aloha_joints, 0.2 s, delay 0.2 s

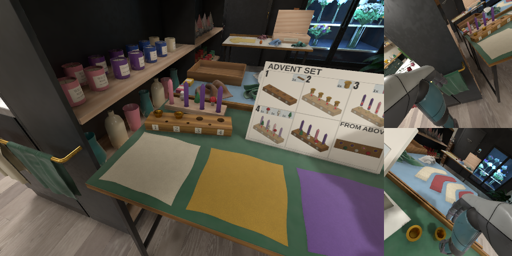R joints 120 75 -77 69 87 -59 0, 806 -743 100, 0 1 -100, 99 -11 0, 60, tips 21 18 153, 30 98 154, 6 98 154. L joints -2 55 75 129 82 -94 5, 409 599 154, 0 0 -100, -100 0 0, 119, tips 21 13 152, 30 -130 154, 6 -130 154. Torso joints 283. Base. Head 4 37. Camera 264 6 446, 80 6 -60, 7 -100 0
[-0.030, 0.960, 1.315, 2.254, 1.431, -1.639, 0.087, 1.00, 0.021, 0.013, 0.152, 0.030, -0.130, 0.154, 0.006, -0.130, 0.154, 2.091, 1.311, -1.349, 1.199, 1.510, -1.024, -0.004, 0.50, 0.021, 0.018, 0.153, 0.030, 0.098, 0.154, 0.006, 0.098, 0.154, 0.283, 0.000, 0.000, 0.000, 0.069, 0.647]

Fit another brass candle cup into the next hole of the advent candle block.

[-0.030, 0.961, 1.314, 2.253, 1.431, -1.639, 0.087, 1.00, 0.021, 0.013, 0.152, 0.030, -0.130, 0.154, 0.006, -0.130, 0.154, 2.085, 1.296, -1.347, 1.182, 1.503, -1.013, -0.007, 0.50, 0.021, 0.018, 0.153, 0.030, 0.097, 0.154, 0.006, 0.099, 0.154, 0.283, 0.000, 0.000, 0.000, 0.070, 0.646]
